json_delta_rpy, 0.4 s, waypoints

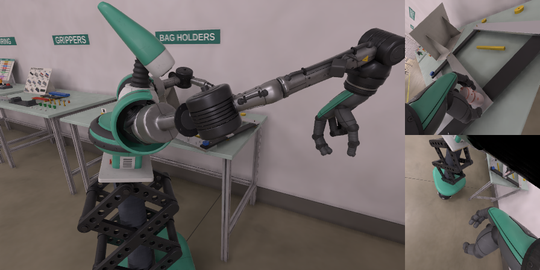R 472 -525 305, 7 -34 -94, -16 92 -35, 44, tips 15 17 124, 24 76 125, 6 77 126, -10 40 66, -22 39 60. L 518 248 61, 1 0 -100, 27 -96 0, 44, tips 15 -17 124, 23 -76 125, 6 -76 125, -10 -40 66, -21 -39 59. Base. Camera 47 -897 545, 25 89 -38, 96 -28 -2

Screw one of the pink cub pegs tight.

{"right": {"position": {"x": -0.5, "y": -0.1, "z": -0.5}, "rotation": {"roll": 0.1, "pitch": 0.0, "yaw": 0.0}}, "left": {"position": {"x": 0.1, "y": -1.1, "z": 1.6}, "rotation": {"roll": 0.1, "pitch": 0.4, "yaw": 10.7}, "thumb": {"thumb_x": 0.3, "thumb_y": 0.2, "thumb_z": 0.0}, "middle": {"middle_x": 0.2, "middle_y": 0.4, "middle_z": 0.0}, "ring": {"ring_x": 0.0, "ring_y": 0.0, "ring_z": 0.1}, "little": {"little_x": 0.2, "little_y": -0.1, "little_z": 0.0}}}
